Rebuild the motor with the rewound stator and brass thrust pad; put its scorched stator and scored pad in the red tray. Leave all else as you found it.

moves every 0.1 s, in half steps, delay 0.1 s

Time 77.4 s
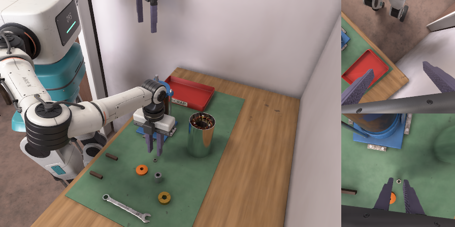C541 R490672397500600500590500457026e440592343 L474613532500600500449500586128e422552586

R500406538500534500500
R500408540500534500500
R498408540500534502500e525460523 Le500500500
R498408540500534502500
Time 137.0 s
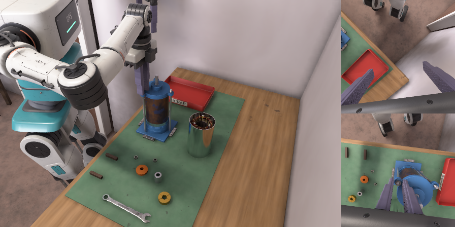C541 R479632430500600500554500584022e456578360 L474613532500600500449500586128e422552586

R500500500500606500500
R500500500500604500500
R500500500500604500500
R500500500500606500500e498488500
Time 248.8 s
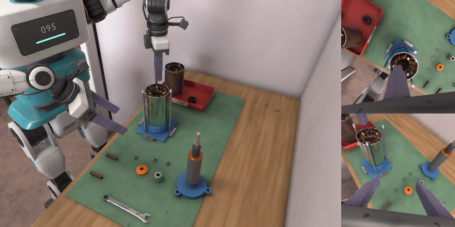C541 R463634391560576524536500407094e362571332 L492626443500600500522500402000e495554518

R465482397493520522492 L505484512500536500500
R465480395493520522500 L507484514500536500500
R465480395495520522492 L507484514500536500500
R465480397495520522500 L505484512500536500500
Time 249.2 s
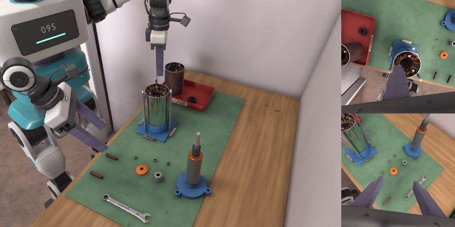C541 R455630368550586512522500402078e352567332 L493622446500600500494500400000e495556521

R463482398495520522492e488480505 L505484512502534500500
R463482398497520522500 L507484512500534500500
R463480400497520520492 L507484512500536500500
R463480400499518522500 L507484514500536500500e494498510
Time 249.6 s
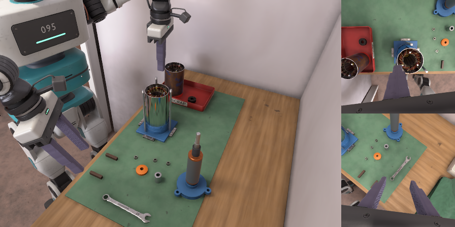C541 R447626345536593503507501400062e349564332 L494619448500600500467500406000e494556524

R463480400499518522492 L507484512500536500500
R464480402499520522500 L507484514500536500500
R462478402501520522492 L507484514500534500500
R461478400501520522500 L504486510502530500500
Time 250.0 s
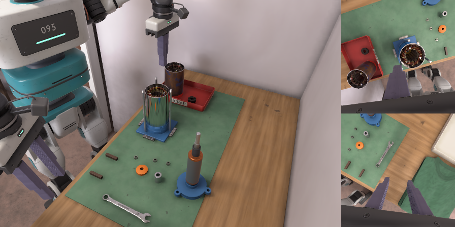C541 R439621323521598499492501400046e351562333 L496615451500600499442500418000e494557526

R464480402501520522494e548482510 L504490508502526500500
R468482409501518520500 L502494504500514500500
R473482423501516516500 L502498502500504500500
R484492455500510510500
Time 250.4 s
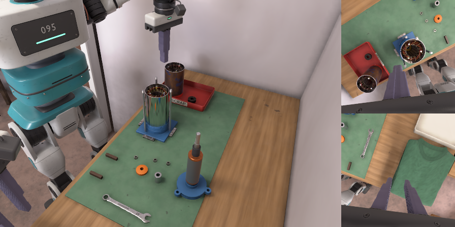C541 R431616302505600500478501402032e361560335 L497613453500600500428500430000e493557527

hold
hold
R500500500
B500500501
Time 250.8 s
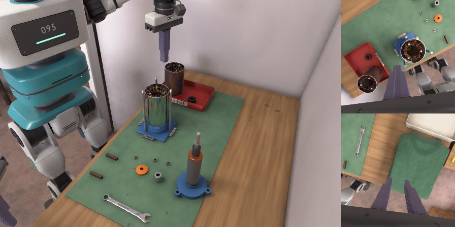C541 R429615297500600501474501404032e366560336 L497613453500600500428500431000e493557527

B500500506
B500500517
B500500529
R504498502 L500500504 B500500541
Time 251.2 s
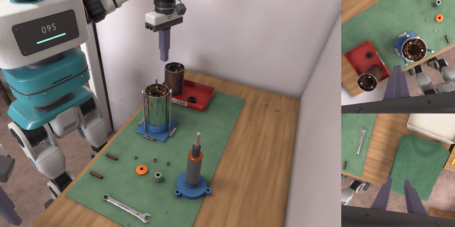C541 R433615298500600500476500403032e369560336 L497613456500600500430500429000e492557530

R504500502 B500500551
B500500559
R502500502 B500500566
L500500502 B500500571
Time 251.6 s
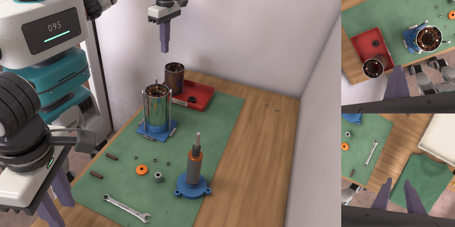C541 R457615308500600500491500400032e388560336 L496613474500600500441500419000e480557547

B500500574
B500500575
B500500575
B500500572
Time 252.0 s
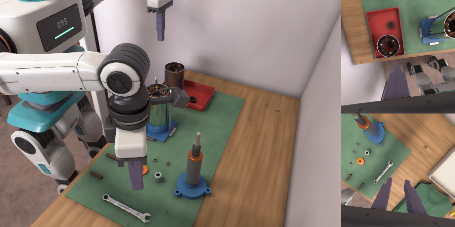C541 R490615330500600500513500401032e417560342 L491613501500600500461500408000e459557568

B500500567
B500500561
B500500553
L500500498 B500500543
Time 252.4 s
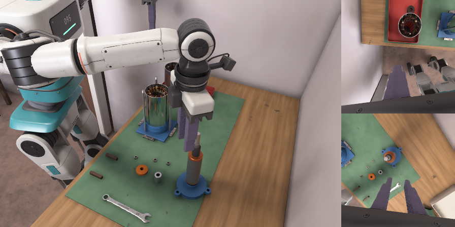C541 R515615357500600500534500406032e441560353 L480613524500600500481500402000e435557583

R500500498 B500500532
B500500520
R498500496 L502500498 B500500509
R498500496
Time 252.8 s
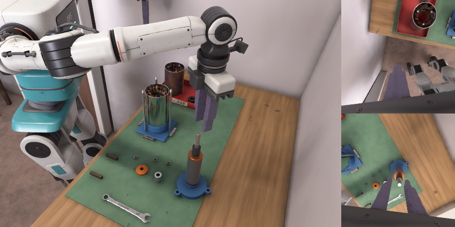C541 R525615372500600500543500410032e452560360 L473613534500600500491500400000e422557588

hold
hold
L500500500
hold
hold
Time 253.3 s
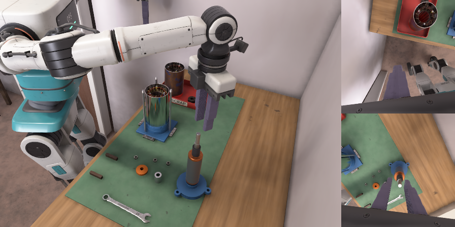C541 R525615372500600500544500410032e452560360 L473613534500600500492500400000e422557588

R494508492
R487518485
R485528483
R487534487
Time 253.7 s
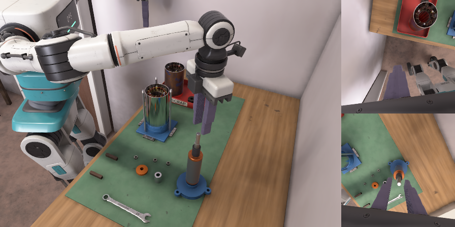C541 R524618369500600500544500410032e451560357 L473613534500600500492500400000e422557588

R494540492
R500544498
R500538500
R500528500
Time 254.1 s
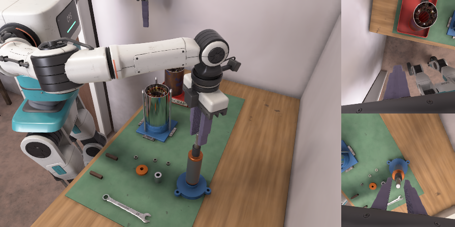C541 R523627368500600500544500410032e449564354 L473613534500600500492500400000e422557588

R500516500
hold
hold
R500498500500500500468
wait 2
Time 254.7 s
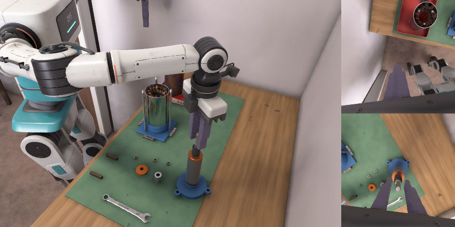C541 R522630368500600500544500410032e449566353 L473613534500600500492500400000e422557588

hold
hold
hold
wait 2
R500484500
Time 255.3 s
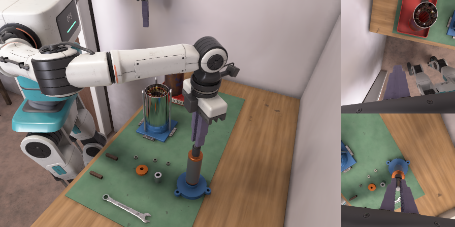C541 R522629368500600500544500410012e449565353 L473613534500600500492500400000e422557588

R500468500
R500444502
R496428508
R489418525
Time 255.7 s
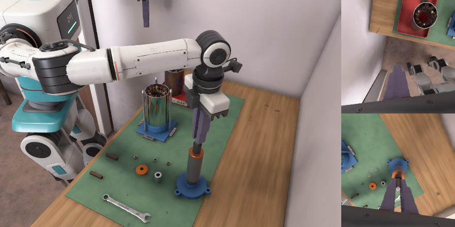C541 R523624368500600500544501410012e449564354 L473613534500600500492500400000e422557588

R480424541500498500500
R475432559500494498500
R469438567
R467436570502496500500e492468510
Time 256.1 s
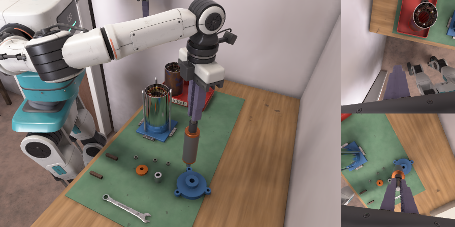C541 R518611377500600499546499411012e448558355 L473613534500600500492500400000e422557588

R467436570502496500500e495468514
R467438570500496500500e497470518
R467440572500494498500e499470520
R467438570e499468522
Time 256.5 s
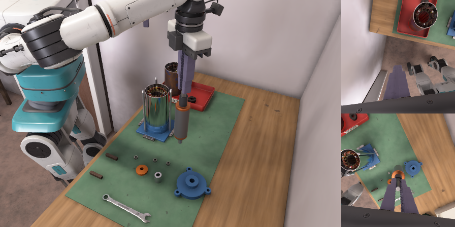C541 R511600392499600500549500413012e447552358 L473613534500600500492500400000e422557588

R469438567500496500500e497466528
R467438568500496500500e499466532
R467440572500496498500e502468534
R467440572500494498500e496460538
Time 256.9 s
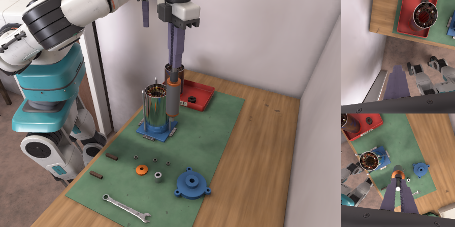C541 R504589408500600500551500414012e447546364 L473613534500600500492500400000e422557588

R467442570e490452542
R467446572500496500500e492460544
R465456574500494498500e498470542
R463470578500494498500e498476540
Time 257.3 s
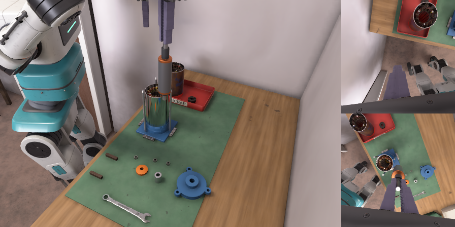C541 R497579423500600500555500416012e447537373 L473613534500600500492500400000e422557588

R465482576500496500500e500482538
R473500557e503492526
R484514535500498500500e502500510
R492524510e502506498
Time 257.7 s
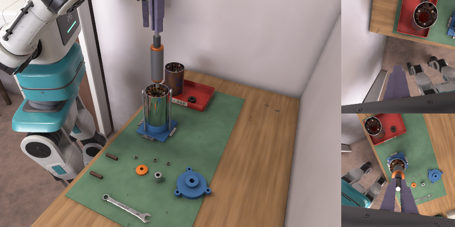C541 R491579438500600501557500418012e447534380 L473613534500600500492500400000e422557588

R498520500e502506494
R498508498e502504496
hold
hold
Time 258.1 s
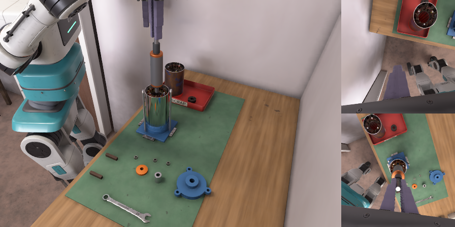C541 R490584438500600500557500418012e448535379 L473613534500600500492500400000e422557588

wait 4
R496488500
hold
hold
hold
R498498502
R498510502
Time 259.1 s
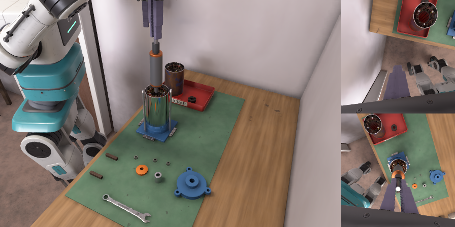C541 R490584438500600500557500418012e448536379 L473613534500600500492500400000e422557588

R498520500
R498522500
R498522500
R498524500e502506494
